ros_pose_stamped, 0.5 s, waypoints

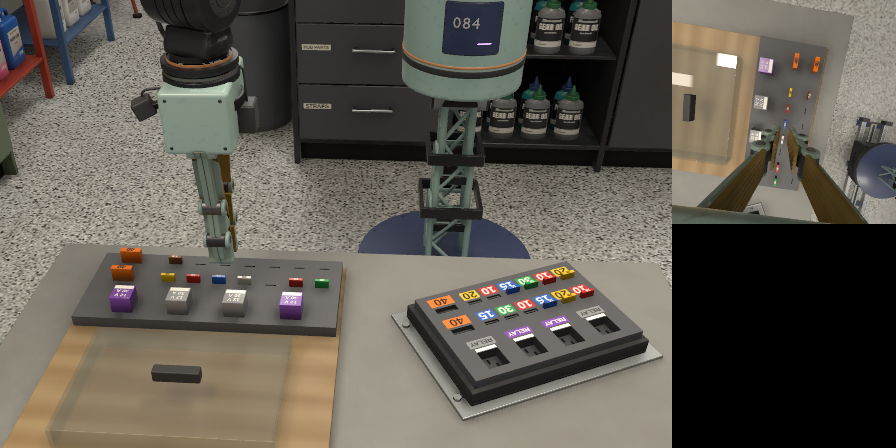R 923 -403 96, -1 1 -100, -100 -2 1, 16. Base. Camera 1729 -198 659, -84 -5 -55, -6 100 0
pose: {position: {x: 0.9231, y: -0.4028, z: 0.0958}, orientation: {x: -0.714, y: 0.701, z: 0.007, w: 0.002}}
gripper: {position: 0.0160}
base: {forward: 0.0000, left: 0.0000, turn_left: 0.000}

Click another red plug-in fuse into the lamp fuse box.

pose: {position: {x: 0.9217, y: -0.4490, z: 0.0699}, orientation: {x: -0.706, y: 0.709, z: 0.000, w: 0.000}}
base: {forward: 0.0000, left: 0.0004, turn_left: 0.000}
